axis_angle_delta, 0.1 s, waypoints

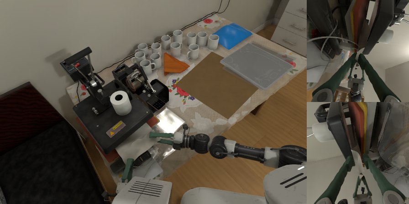R 487 369 902, 8 99 -14, -2 -14 -99, 30. L 343 458 898, 99 8 -14, 13 5 99, 1. Camera 95 205 1779, 57 19 -80, 17 -98 -11

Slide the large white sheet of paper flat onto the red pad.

right position: -1.5 -1.6 -0.4; rotation: 0.92 -0.16 0.35 0.4; gripper: 1.6
left position: 0.0 0.1 0.0; rotation: 0.58 -0.77 0.26 0.2; gripper: 0.0
